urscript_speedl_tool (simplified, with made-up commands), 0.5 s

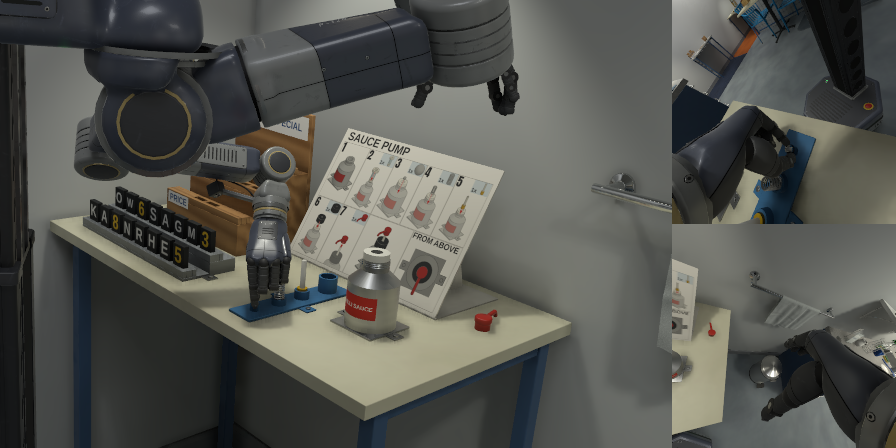R 182 154 1134, 0 100 0, 98 0 22, 96, tips 15 -12 123, 21 106 124, 4 106 125, -13 107 122, -28 104 102. L -94 559 1374, 0 100 0, -5 0 100, 5, tips 15 -31 124, 16 -59 126, 6 -43 74, -10 -41 66, -21 -39 59. Base. Camera 589, 2 29 96, 100 -8 0

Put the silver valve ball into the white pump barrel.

right: speedl(in_tool([0.000, 0.000, 0.000, 0.00, 0.00, 0.00]), a=5)
right: rq_move(0)
right: set_thumb([0.000, 0.000, 0.000])
right: set_index([0.000, 0.000, 0.000])
right: set_middle([0.000, 0.000, 0.000])
right: set_ring([0.000, 0.000, 0.000])
right: set_little([0.000, 0.000, 0.000])
left: speedl(in_tool([0.000, 0.000, 0.000, 0.00, 0.00, 0.00]), a=5)
left: rq_move(255)
left: set_thumb([0.001, -0.014, -0.004])
left: set_index([0.002, 0.018, -0.007])
left: set_middle([0.001, 0.000, -0.003])
left: set_ring([0.000, 0.000, -0.004])
left: set_little([0.001, 0.000, -0.003])
set_base([0.000, 0.000, 0.000])
